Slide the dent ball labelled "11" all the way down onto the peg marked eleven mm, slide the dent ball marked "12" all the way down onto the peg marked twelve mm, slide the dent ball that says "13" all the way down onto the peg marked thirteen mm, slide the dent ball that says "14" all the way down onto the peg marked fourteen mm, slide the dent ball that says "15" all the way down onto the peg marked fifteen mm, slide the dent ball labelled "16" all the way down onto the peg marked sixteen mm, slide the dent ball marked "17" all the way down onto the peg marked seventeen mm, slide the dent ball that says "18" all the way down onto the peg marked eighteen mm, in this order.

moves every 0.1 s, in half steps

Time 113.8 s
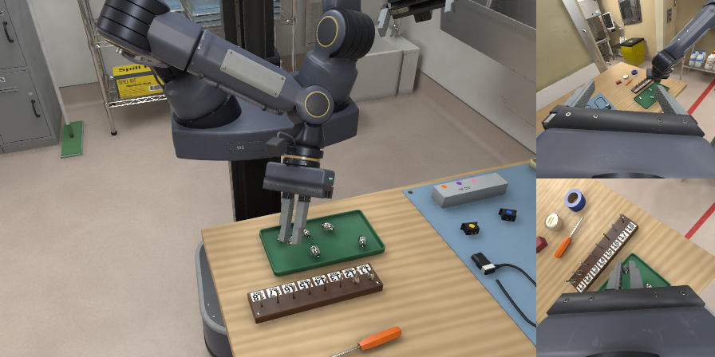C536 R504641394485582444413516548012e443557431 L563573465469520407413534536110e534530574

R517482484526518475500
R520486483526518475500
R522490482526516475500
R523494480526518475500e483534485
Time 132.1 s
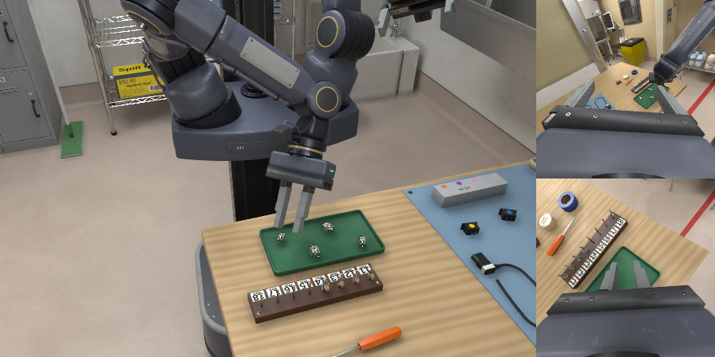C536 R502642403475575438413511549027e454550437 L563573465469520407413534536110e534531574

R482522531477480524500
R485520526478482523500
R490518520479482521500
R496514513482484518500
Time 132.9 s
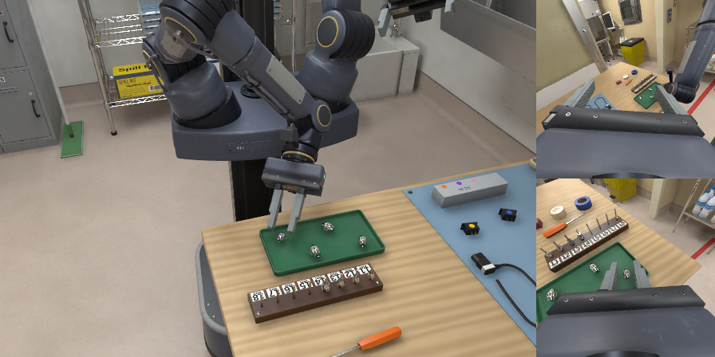C536 R500647408474555421405500531027e468555438 L563573465469520407413534536110e534531574

hold
R499508502
R499516502502502501500
R497518501
R497516501
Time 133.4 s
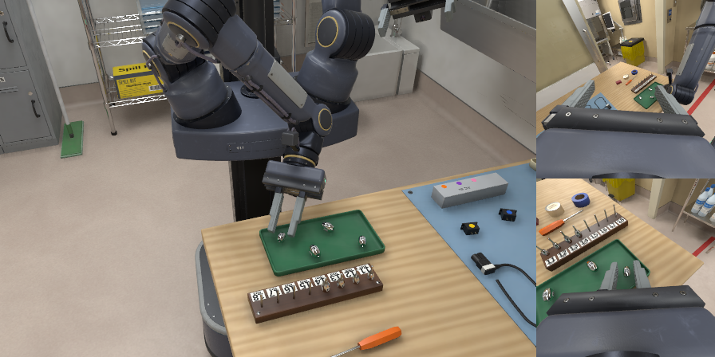C536 R500650408473556421405500532027e469557437 L563573465469520407413534536110e534531574

R499514502
R499510502
hold
R497502501
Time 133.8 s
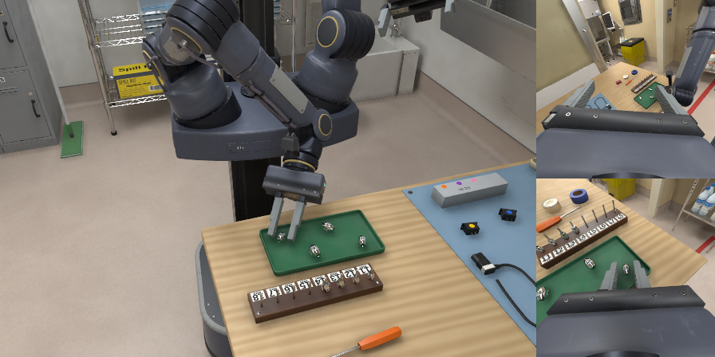C536 R500652408473556421405500532027e470558436 L563573465469520407413534536110e534531574

R497500501500500500483
hold
R499498502
hold
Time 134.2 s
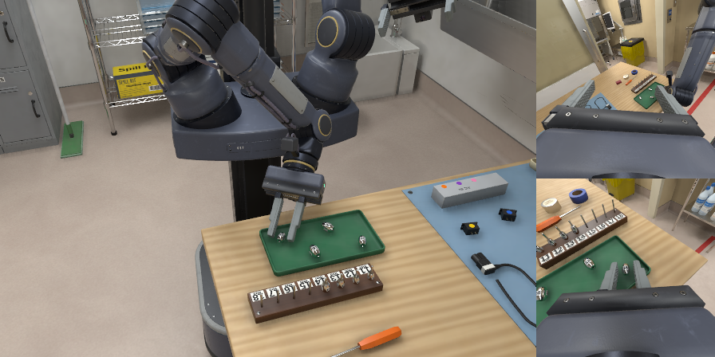C536 R500652408473556421405500532024e470559436 L563573465469520407413534536110e534531574

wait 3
R499498502500500500495
hold
hold
R497492501503502495500
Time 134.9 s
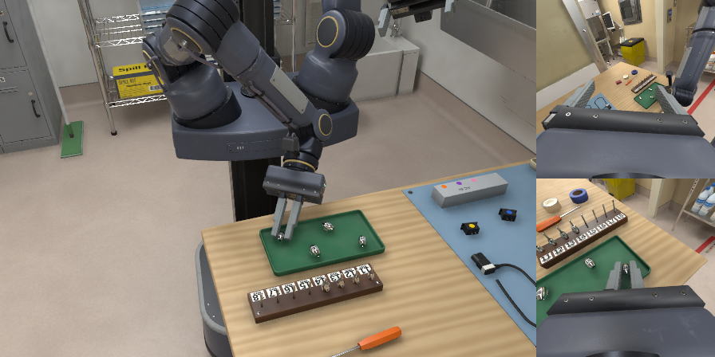C536 R500652408473556422405500532014e470558436 L563573465469520407413534536110e534531574

R497482501509506491500
R497470501517512484500
R498464499522514477500
R498464495524516474500
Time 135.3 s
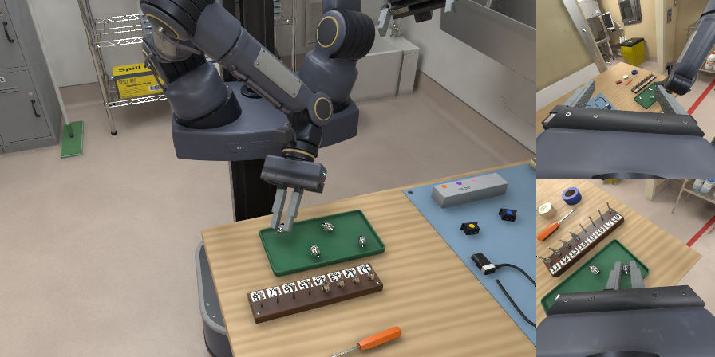C536 R499646408475568431409507540014e461553437 L563573465469520407413534536110e534531574

R501466489524516474500
R503468484525518472500
R505474480526516475500
R506478474526516475500
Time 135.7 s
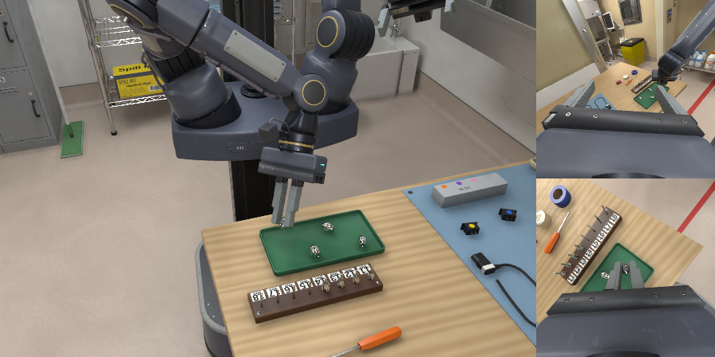C536 R500640404482583448417515553014e447548437 L563573465469520407413534536110e534531574

R509482469524516474500
R510486465525516472500
R511488463525516472500
R511492463526516475500e463532480
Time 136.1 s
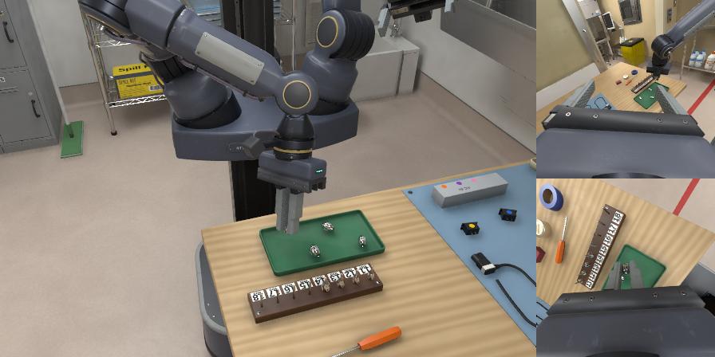C536 R503638396494593465427520566014e438550436 L563573465469520407413534536110e534531574

R512496461526516475500
R513500460524518474500
R513500460524518474500
R513502460524516474500
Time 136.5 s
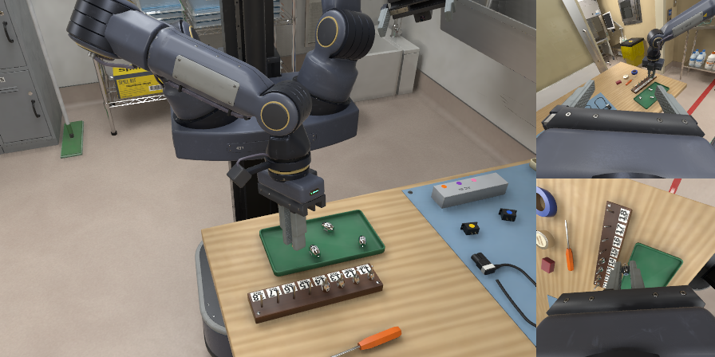C536 R505638388508598483440519578014e433558431 L563573465469520407413534536110e534531574

R512502461525516472500
R511504463524516474500
R512504466524516474500
R512504470524516474500
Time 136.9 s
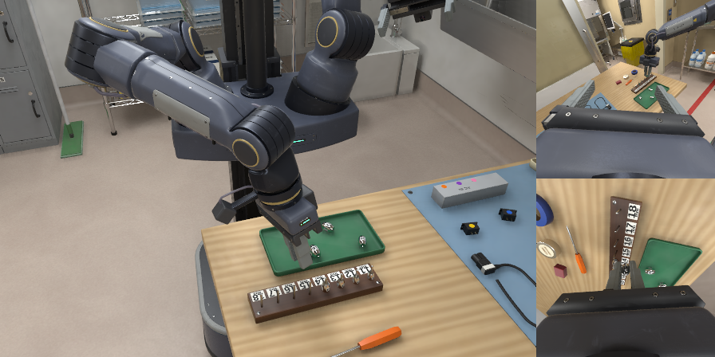C536 R508639380526596498453515587014e430568427 L563573465469520407413534536110e534531574

R509506473524516474500
R507506477524516474500
R507506481524516474500
R505506489523516476500
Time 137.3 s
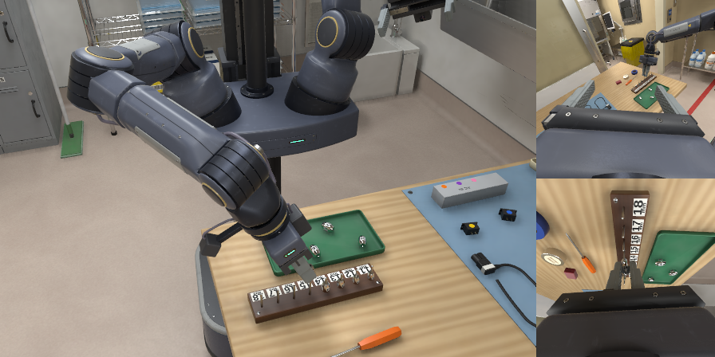C536 R510640375544589510465506594014e428579424 L563573465469520407413534536110e534531574

R503504495521514479500
R501502498514510485500
R500500500509506491500
hold
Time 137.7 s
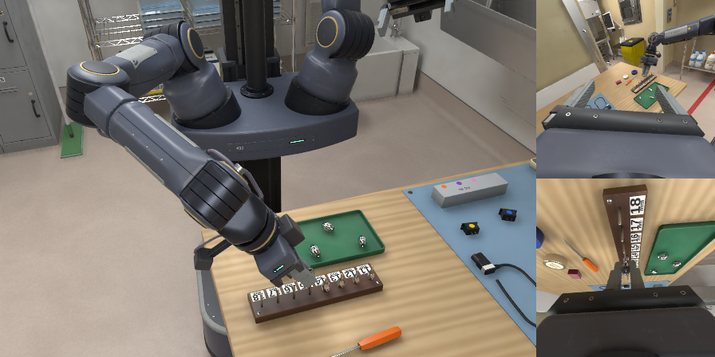C536 R510641374553583515472500596014e426584423 L563573465469520407413534536110e534531574

hold
hold
R501504503
R502508501
R502510501
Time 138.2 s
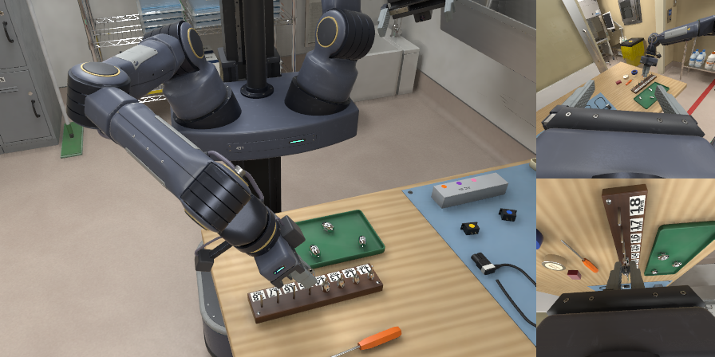C536 R510642374553583515472500596014e426585423 L563573465469520407413534536110e534531574

R499508502
R499508502
R499508502
hold
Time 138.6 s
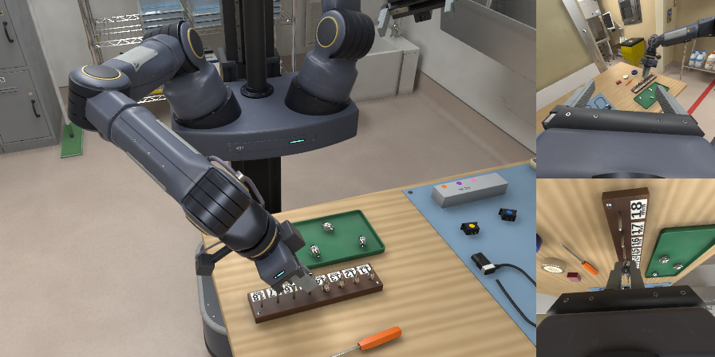C536 R510644374553583516471500596014e427586423 L563573465469520407413534536110e534531574

hold
hold
R499506502
R499512502498500504500
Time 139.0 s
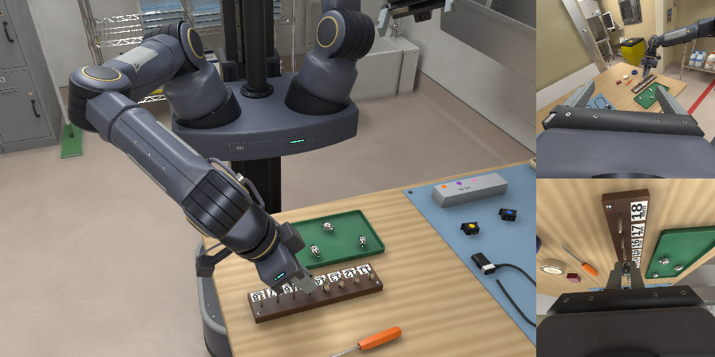C536 R510645374553583515472500596014e426586423 L563573465469520407413534536110e534531574

R499518502497500512500
R499518502495500520500
R499516502494500522500
R499514502493500519500
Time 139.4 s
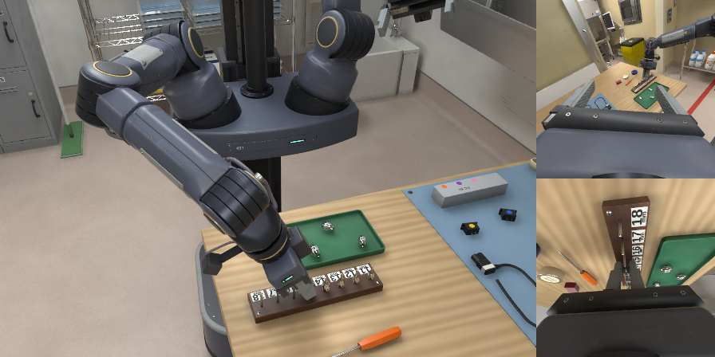C536 R510649374542590512471500596014e431584422 L563573465469520407413534536110e534531574

R499514502496500513500
R499510502496500507500
hold
R499502502
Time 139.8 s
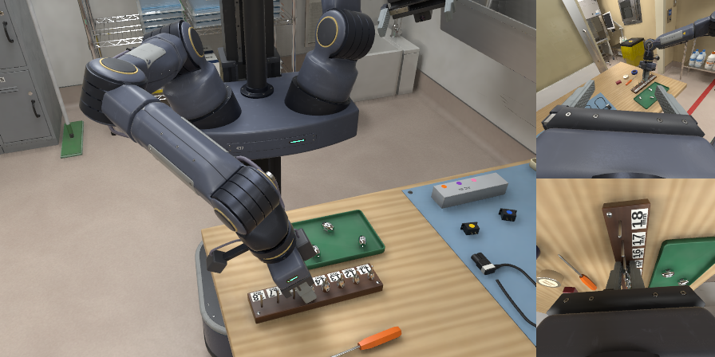C536 R510651374538592510471501596014e433583422 L563573465469520407413534536110e534531574

hold
hold
R499502502502500501514
hold
hold
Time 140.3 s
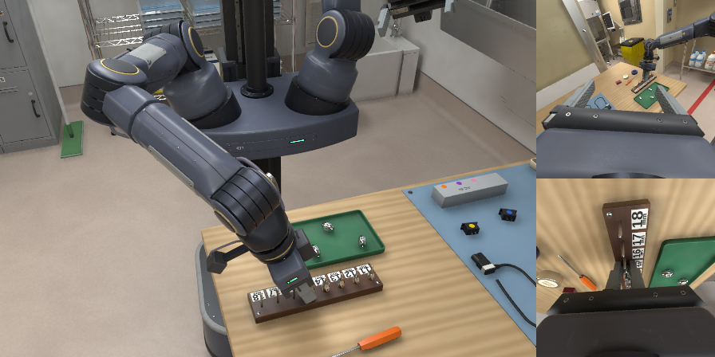C536 R510651374537592511471500596022e433583422 L563573465469520407413534536110e534531574

hold
hold
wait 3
R500490500494496504500
R500478500489492508500
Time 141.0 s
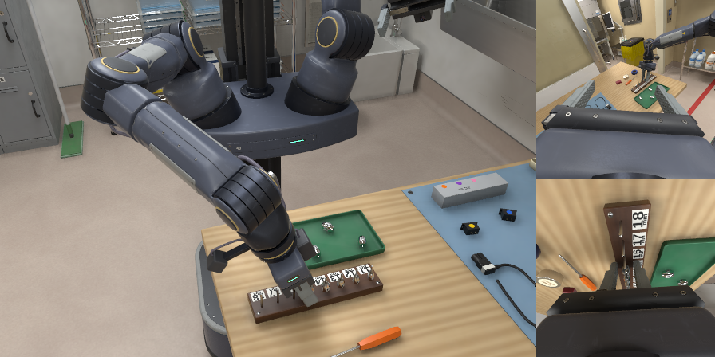C536 R510650374535593510470502595028e434583422 L563573465469520407413534536110e534531574

R501464503482486514500
R499456502478482518500
R503458504475478519500
R505466504474478521500
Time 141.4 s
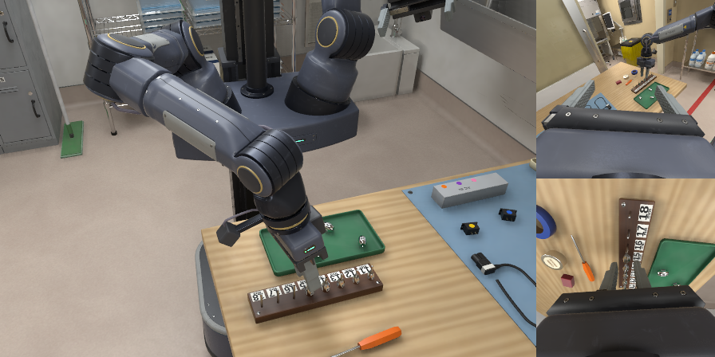C536 R510642374523597499457511589028e437574424 L563573465469520407413534536110e534531574

R508476511474478521500
R512480517474476521500
R518488522475478519500
R523492527474478521500
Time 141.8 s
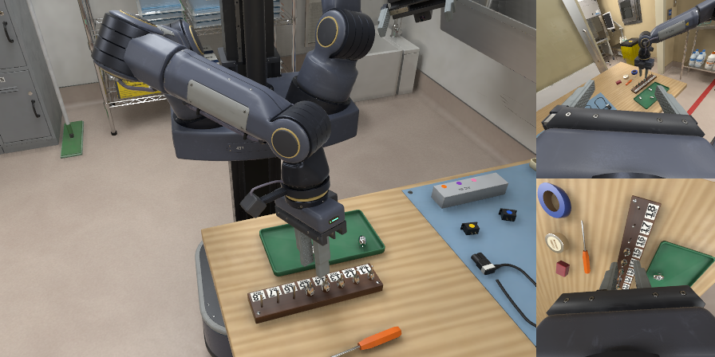C536 R513639378510598483441519578028e441566427 L563573465469520407413534536110e534531574

R526496533474478521500
R525498535475478519500
R529498536474478521500
R533496538474478521500
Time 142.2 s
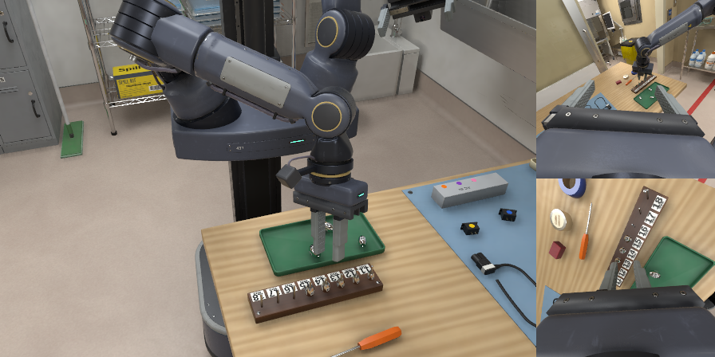C536 R520639384499594467426522564028e449560430 L563573465469520407413534536110e534531574

R533498541474478521500
R534500544474478521500e549486517
R533504543475478519500
R533508541475478519500
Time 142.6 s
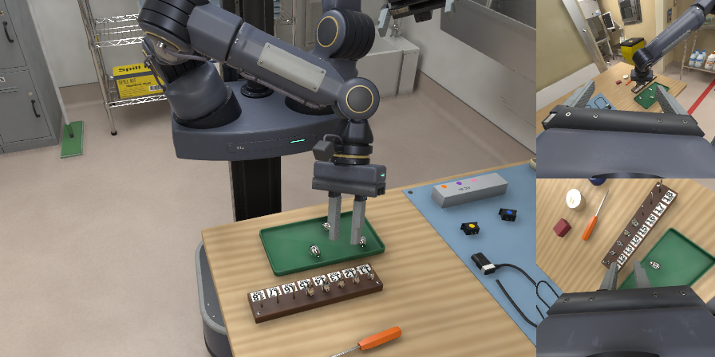C536 R527639393493586450414520547028e460556434 L563573465469520407413534536110e534530574

R532512540474478521500
R532516540474478521500
R528518534474478521500
R524520529474478521500
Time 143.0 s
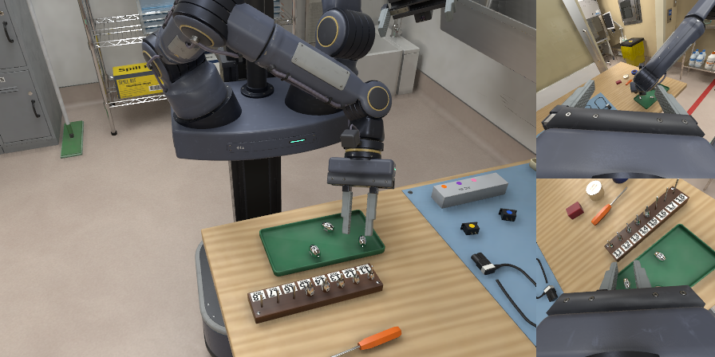C536 R534643400490574433405513530028e472556438 L563573465469520407413534536110e534530574

R521518526473478518500
R517518524473478518500
R512514517476480517500
R505512512480482517500
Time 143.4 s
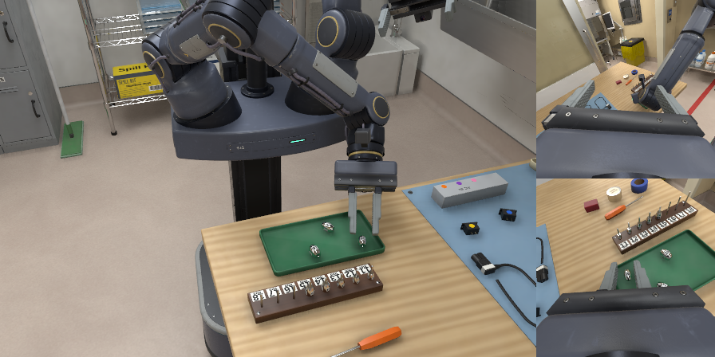C536 R537646403492560420401504513028e483559443 L563573465469520407413534536110e534530574

R502508505485486513500
R499504502490492506500
R499500502496498503500
hold
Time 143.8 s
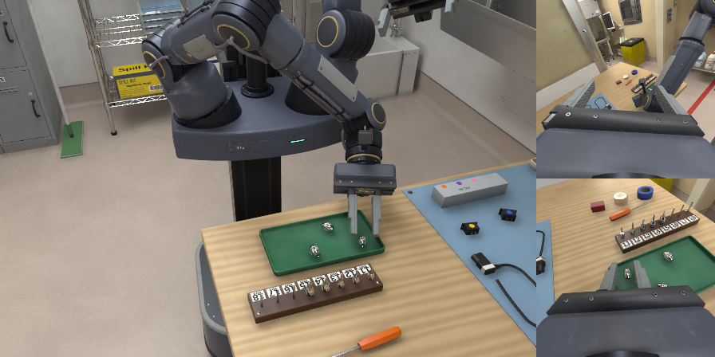C536 R538647404493555417400500508028e487560444 L563573465469520407413534536110e534530574

R497498501500500500500
hold
R497500501
R496506503500498500500
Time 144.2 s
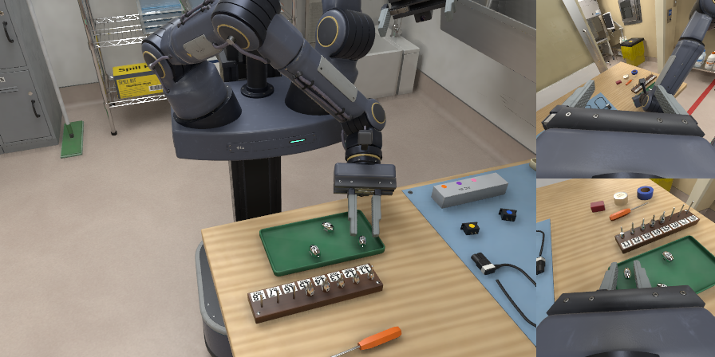C536 R538648404493555417400500508028e487560444 L563573465469520407413534536110e534530574

R495514502501496498500
R495518502
R496516500500498500500
R499512502
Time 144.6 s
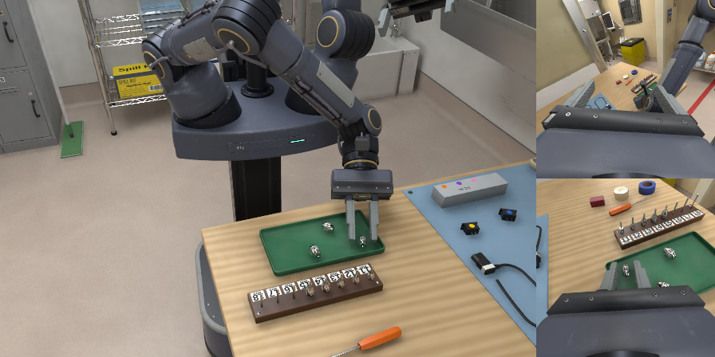C536 R537651404495555417400500506028e487562444 L563573465469520407413534536110e534530574

R497508501
hold
R497502501
R499500502500500500483
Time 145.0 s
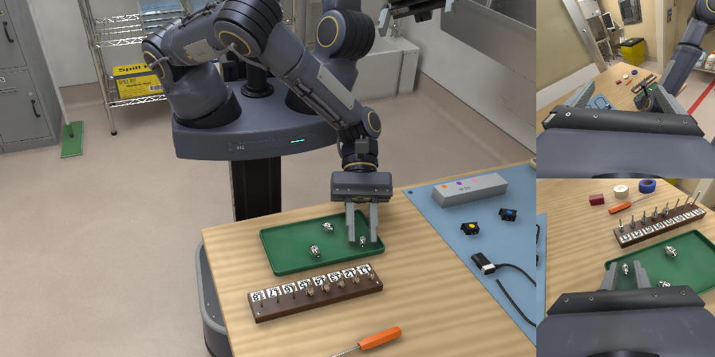C536 R537652404495555417400500506028e487563443 L563573465469520407413534536110e534530574

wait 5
R497498501500500500495
hold
hold
hold
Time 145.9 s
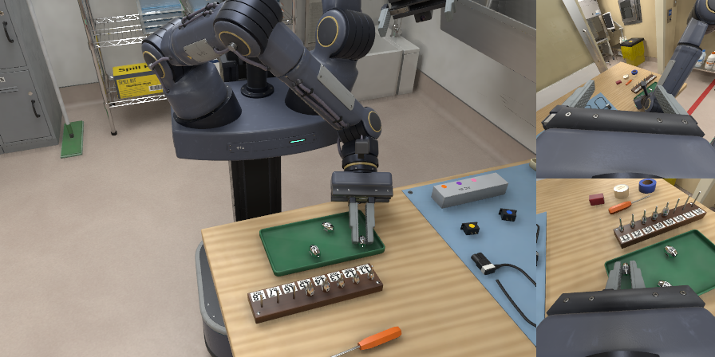C536 R537652404495555417400500506015e487563443 L563573465469520407413534536110e534530574

R499490502504504495500
R497482501511508492500
R496472500518512486500
R496466500523516480500
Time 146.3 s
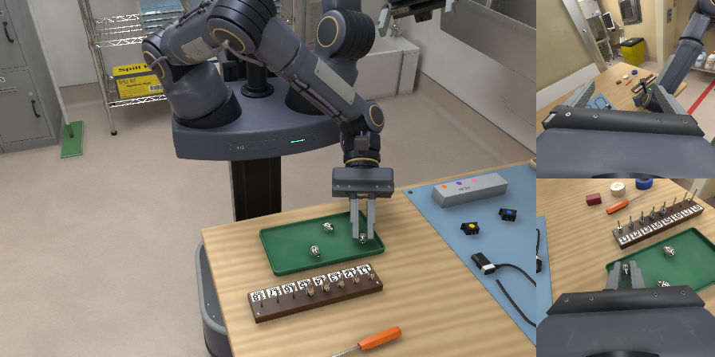C536 R537649404494561421401504511015e484560442 L563573465469520407413534536110e534530574

R493464496527520477500
R488466492528520478500
R482470487528520480500
R479472483526520479500
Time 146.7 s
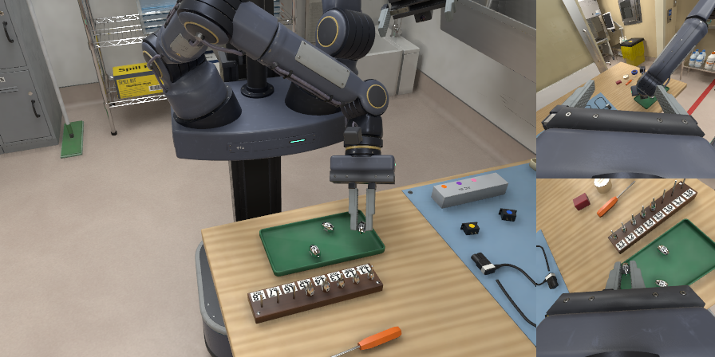C536 R535643402494576435405516527015e472555439 L563573465469520407413534536110e534530574

R477478480526520479500
R472480475528520478500
R469484472528518478500
R466486470526518479500
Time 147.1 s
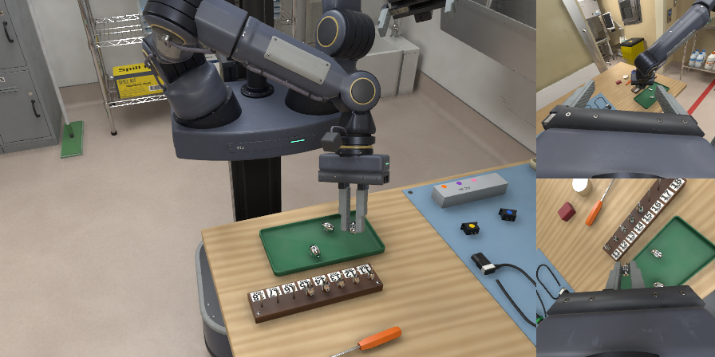C536 R530639397499587451413523544015e460554435 L563573465469520407413534536110e534530574

R463490466526520479500
R463494466526520479500
R462498464527520477500
R461500465527520477500
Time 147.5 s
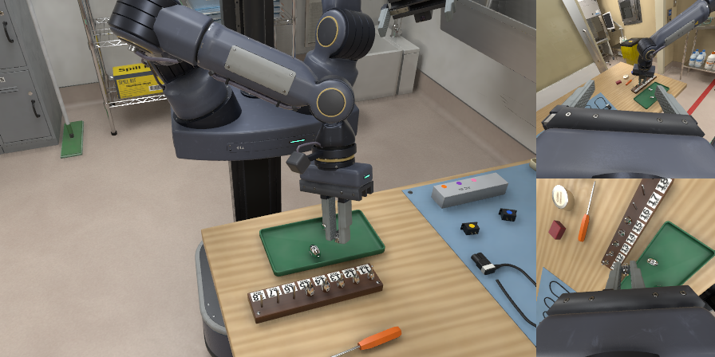C536 R522638390507594468424526560015e447557431 L563573465469520407413534536110e534530574

R459500465528520480500
R461500465528518480500
R462502464527518477500
R463502466526520479500
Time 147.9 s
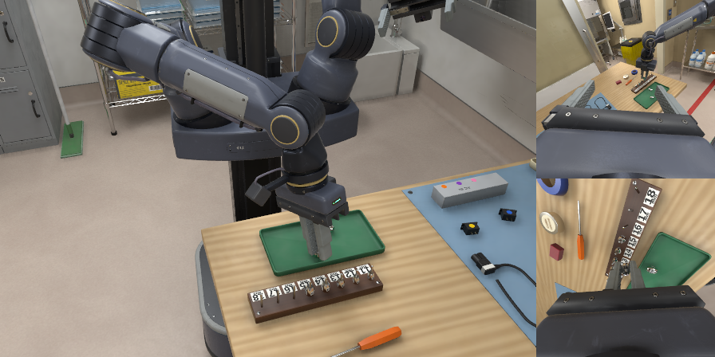C536 R514638383519597485437524574015e436563428 L563573465469520407413534536110e534530574

R466504470526520479500
R469504472526520479500
R472506475526520479500
R474506476528520478500
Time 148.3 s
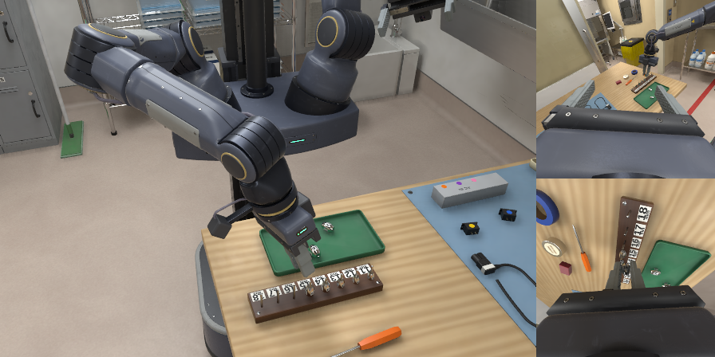C536 R508639376532595499452517586015e429571426 L563573465469520407413534536110e534530574

R479506483527518477500
R483506485526518479500
R489504490524518483500
R494502495521516484500
